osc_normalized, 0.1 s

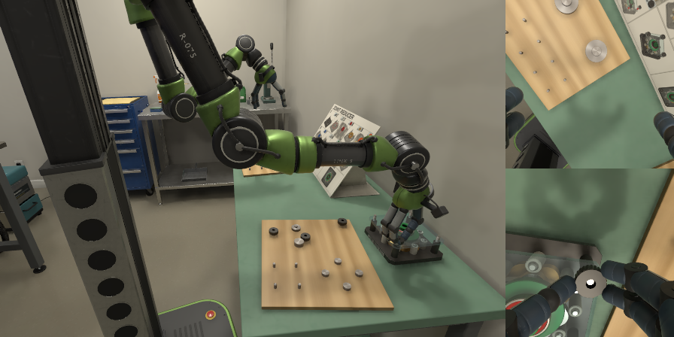R 591 -359 77, -10 0 -99, -99 -3 10, 20, tips 0 -20 145, 12 18 146, -12 17 147. L 516 280 306, 17 3 -98, 65 -75 10, 111, tips 0 65 146, 12 -64 147, -12 -64 147. Base. Camera 74 -748 515, 30 86 -41, 94 -34 -3

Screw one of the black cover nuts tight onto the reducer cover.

[0.000, 0.004, 0.005, -0.003, -0.003, 0.328, 0.61, 0.000, -0.010, 0.001, 0.000, 0.009, 0.000, 0.000, 0.010, 0.000, 0.000, 0.000, 0.000, 0.000, 0.000, 0.000, -0.77, 0.000, 0.000, 0.000, 0.000, 0.000, 0.000, 0.000, 0.000, 0.000, 0.000, 0.000, 0.000]
